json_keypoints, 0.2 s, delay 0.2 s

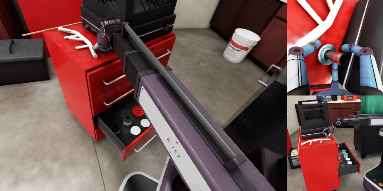R 658 -516 908, 51 -50 -70, -36 -86 35, 67, tips 0 -50 147, 24 14 143, -41 23 147. Camera 212 128 1371, 17 -66 -73, -90 -40 15
{"arm": {"points": [597.4, -455.8, 992.1, 673.8, -477.9, 892.2, 642.8, -553.1, 923.0], "thumb": [0.0, -50.0, 147.1], "index": [23.9, 13.8, 142.7], "middle": [-41.0, 22.7, 147.4]}}

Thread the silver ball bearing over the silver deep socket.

{"arm": {"points": [558.6, -433.7, 1007.8, 647.4, -459.4, 920.5, 622.5, -531.0, 956.9], "thumb": [0.0, -42.2, 145.8], "index": [24.0, 14.0, 142.7], "middle": [-40.3, 28.8, 146.2]}}
